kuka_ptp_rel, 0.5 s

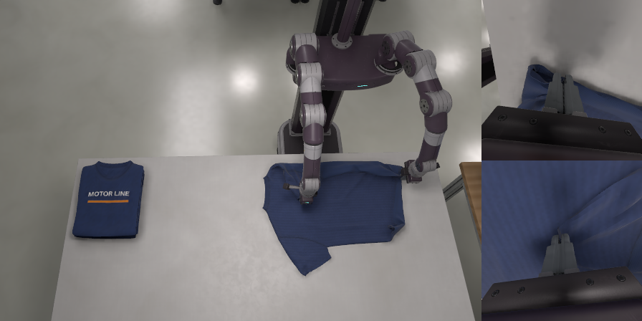R joints -2 83 7 54 0 40 -89, 552 -175 27, -7 0 -100, -100 0 7, 3. L joints 13 68 20 69 -4 33 -100, 458 292 39, -17 0 -98, 98 0 -17, 6. Torso joints 839. Base. Camera 1171 -448 1732, -43 0 -90, 1 100 -1

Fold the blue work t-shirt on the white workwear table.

R: PTP_REL {A1 -0.03, A2 2.94, A3 -1.71, A4 -3.68, A5 -0.01, A6 2.45, A7 0.03}
R: GRIP(0.0)
L: PTP_REL {A1 -0.07, A2 1.08, A3 -0.79, A4 -1.42, A5 0.13, A6 1.13, A7 -0.09}
L: GRIP(4.9)
